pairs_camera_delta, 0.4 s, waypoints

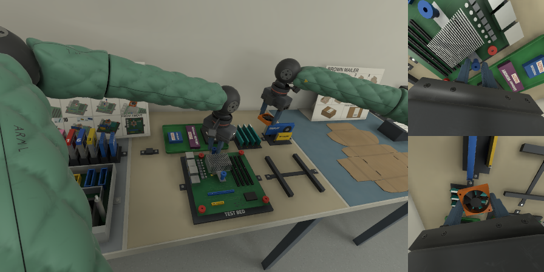R 276 -78 855, -14 76 63, 56 59 -59, 59. L 39 47 744, -14 76 63, -79 -47 39, 26. Base. Camera 1380, 14 -76 -64

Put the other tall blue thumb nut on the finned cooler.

R: position x=+0 y=+0 z=+0 rotation rx=+0.1 ry=-0.2 rz=-0.2 grip=-6 | L: position x=+1 y=-1 z=+0 rotation rx=+6.9 ry=-39.0 rz=-32.4 | base forward=+0 left=+0 turn_left=+0.0
